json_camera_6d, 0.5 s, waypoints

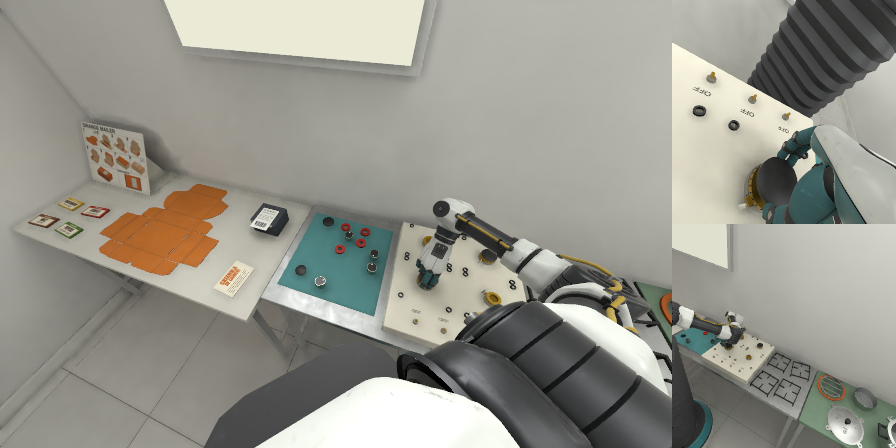R 301 169 722, 0 65 76, -56 63 -54, 53, tips 15 13 124, 24 80 125, 7 80 125, -11 42 56, -22 41 51. Base. Head -26 49. Camera 760, 0 -66 -75
{"arm": {"position": [0.301, 0.169, 0.722], "rotation": [0.832, 0.420, -0.364, -0.555, 0.633, -0.539], "gripper": 0.053, "thumb": [0.015, 0.013, 0.124], "index": [0.024, 0.080, 0.125], "middle": [0.007, 0.080, 0.125], "ring": [-0.011, 0.042, 0.056], "little": [-0.022, 0.041, 0.051]}, "base": [0.000, 0.000, 0.000], "head": [-0.451, 0.851]}

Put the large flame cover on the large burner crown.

{"arm": {"position": [0.302, 0.171, 0.728], "rotation": [0.832, 0.415, -0.369, -0.555, 0.625, -0.548], "gripper": 0.038, "thumb": [0.017, 0.036, 0.120], "index": [0.023, 0.069, 0.124], "middle": [0.006, 0.068, 0.122], "ring": [-0.011, 0.043, 0.056], "little": [-0.022, 0.041, 0.051]}, "base": [0.000, 0.000, 0.000], "head": [-0.450, 0.851]}
